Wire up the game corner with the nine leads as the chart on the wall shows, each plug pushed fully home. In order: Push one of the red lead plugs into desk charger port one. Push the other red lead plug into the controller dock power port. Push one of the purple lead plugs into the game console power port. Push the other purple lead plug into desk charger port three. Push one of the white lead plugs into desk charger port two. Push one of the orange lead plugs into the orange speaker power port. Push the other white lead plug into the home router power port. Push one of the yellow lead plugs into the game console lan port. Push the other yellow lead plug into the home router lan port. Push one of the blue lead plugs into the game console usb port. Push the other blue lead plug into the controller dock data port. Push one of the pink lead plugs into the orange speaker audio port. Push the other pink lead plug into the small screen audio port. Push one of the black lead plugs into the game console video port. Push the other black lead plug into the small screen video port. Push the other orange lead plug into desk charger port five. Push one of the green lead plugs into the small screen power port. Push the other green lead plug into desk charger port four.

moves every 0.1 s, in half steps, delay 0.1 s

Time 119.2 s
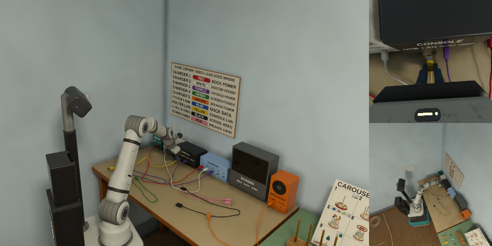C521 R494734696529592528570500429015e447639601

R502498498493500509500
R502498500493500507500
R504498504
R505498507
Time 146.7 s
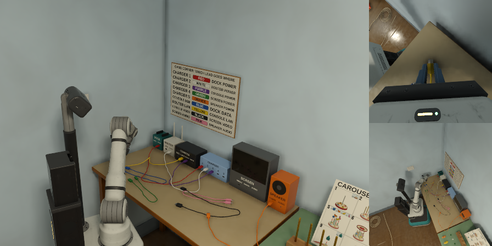C521 R396737684457588478493521597017e424644613

hold
hold
hold
R500506496512500501500
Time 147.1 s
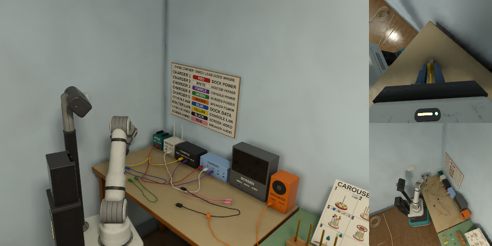C521 R396737684458588480493519598017e424643612

R501504494526500501500
R501504494532500502500
R501506494534500502500
R501506494534500502500
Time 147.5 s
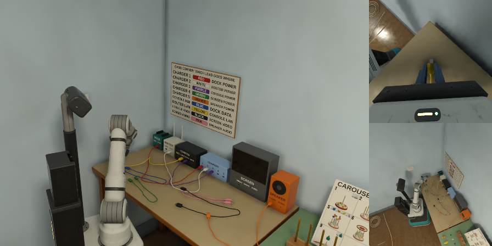C521 R396737683456590496493501600017e425637603

R501506494534500500500
R500506496534500500500
R500506496532500502500
R502508496526500501500
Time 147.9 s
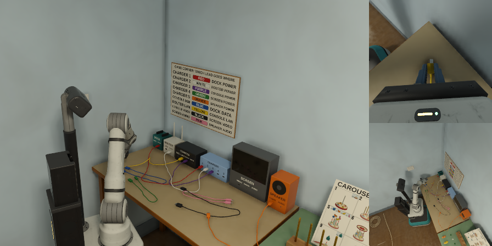C521 R396737682454587519493475597017e425632593

R502508496520500500500
R502506496512500499500
R502506498
hold
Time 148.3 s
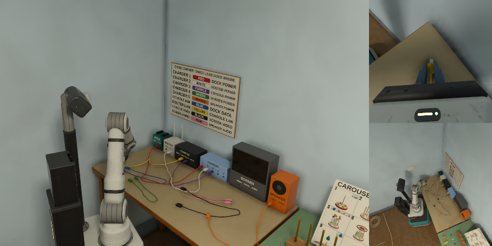C521 R396738682453583531493462592017e425630590

hold
R502504500
R502502500498500498508
hold
hold
